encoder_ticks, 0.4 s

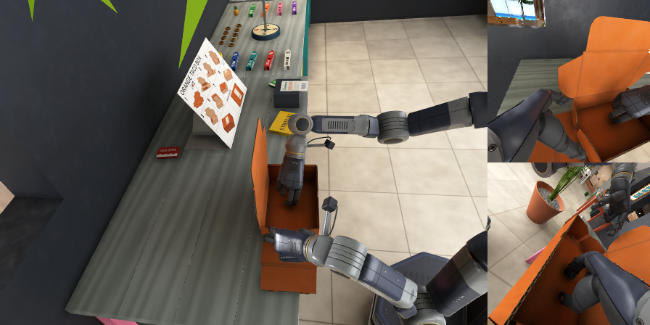R joints -5 67 -35 40 68 -82 -84, 597 69 20, 20 9 -98, -31 95 2, 32, tips 15 24 124, 23 72 126, 6 70 125, -10 40 66, -22 39 59. L joints 36 34 -12 105 42 -94 28, 527 258 114, 19 -61 -76, -95 -30 0, 93, tips 15 7 124, 23 -101 126, 6 -101 126, -10 -40 66, -21 -39 59. Torso joints 447. Base. Camera 354 710 874, 37 -60 -70, -90 -42 -12
1986,2806,1653,2498,2823,1110,1090,32,15,24,124,23,72,126,6,70,125,-10,40,66,-22,39,59,2459,2432,1917,3246,2523,981,2364,93,15,7,124,23,-101,126,6,-101,126,-10,-40,66,-21,-39,59,447,0,0,2048

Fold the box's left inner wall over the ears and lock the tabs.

1985,2799,1642,2490,2808,1115,1085,30,15,23,124,25,67,126,6,70,125,-10,40,66,-21,39,59,2495,2366,1953,3301,2535,975,2384,93,15,7,125,23,-100,126,6,-101,126,-10,-40,66,-21,-39,59,446,0,0,2048
